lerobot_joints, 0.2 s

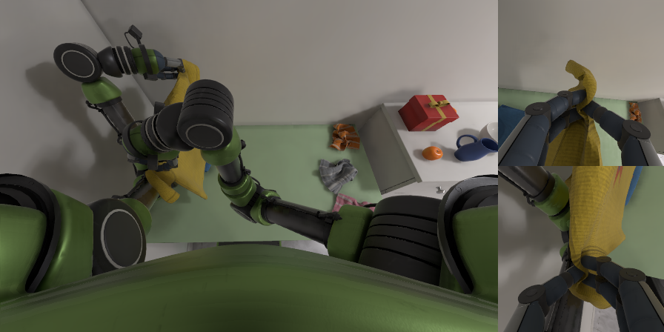R joints -57 37 137 33 -108 165, 271 225 1251, 10 45 -89, 18 -89 -43, 0, tips 0 -4 145, 12 8 146, -12 6 146. L joints 22 34 123 80 -100 115, 605 230 1252, 66 -37 -65, -10 -90 42, 0, tips 0 9 144, 12 -1 146, -12 -2 145. Torso joints 619. Base. Head 0 64. Camera 95 3 1603, 43 0 -90, 0 -100 0
{"right_j1.pos": -57.5, "right_j2.pos": 36.9, "right_j3.pos": 136.6, "right_j4.pos": 33.5, "right_j5.pos": -108.4, "right_j6.pos": 165.4, "right_grip.pos": 0, "right_thumb_x.pos": 0.0, "right_thumb_y.pos": -4.1, "right_thumb_z.pos": 144.7, "right_index_x.pos": 11.5, "right_index_y.pos": 8.1, "right_index_z.pos": 145.9, "right_middle_x.pos": -11.5, "right_middle_y.pos": 6.1, "right_middle_z.pos": 146.1, "left_j1.pos": 22.0, "left_j2.pos": 33.8, "left_j3.pos": 122.8, "left_j4.pos": 79.9, "left_j5.pos": -100.2, "left_j6.pos": 115.3, "left_grip.pos": 0, "left_thumb_x.pos": 0.0, "left_thumb_y.pos": 9.0, "left_thumb_z.pos": 144.3, "left_index_x.pos": 11.5, "left_index_y.pos": -1.5, "left_index_z.pos": 146.3, "left_middle_x.pos": -11.5, "left_middle_y.pos": -2.3, "left_middle_z.pos": 145.3, "t1.pos": 618.8, "forward.pos": 0.0, "left.pos": 0.0, "turn_left.pos": 0.0, "pan.pos": 0.1, "tilt.pos": 64.2}

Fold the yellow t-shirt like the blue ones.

{"right_j1.pos": -57.6, "right_j2.pos": 37.0, "right_j3.pos": 136.7, "right_j4.pos": 33.3, "right_j5.pos": -108.2, "right_j6.pos": 165.2, "right_grip.pos": 0, "right_thumb_x.pos": 0.0, "right_thumb_y.pos": 26.9, "right_thumb_z.pos": 122.1, "right_index_x.pos": 11.5, "right_index_y.pos": -17.5, "right_index_z.pos": 131.7, "right_middle_x.pos": -11.5, "right_middle_y.pos": -19.3, "right_middle_z.pos": 131.2, "left_j1.pos": 22.2, "left_j2.pos": 33.7, "left_j3.pos": 122.9, "left_j4.pos": 80.1, "left_j5.pos": -99.9, "left_j6.pos": 114.8, "left_grip.pos": 0, "left_thumb_x.pos": 0.0, "left_thumb_y.pos": -21.9, "left_thumb_z.pos": 124.5, "left_index_x.pos": 11.5, "left_index_y.pos": 23.8, "left_index_z.pos": 130.5, "left_middle_x.pos": -11.5, "left_middle_y.pos": 20.3, "left_middle_z.pos": 131.0, "t1.pos": 618.9, "forward.pos": 0.0, "left.pos": 0.1, "turn_left.pos": 0.0, "pan.pos": 0.2, "tilt.pos": 64.2}
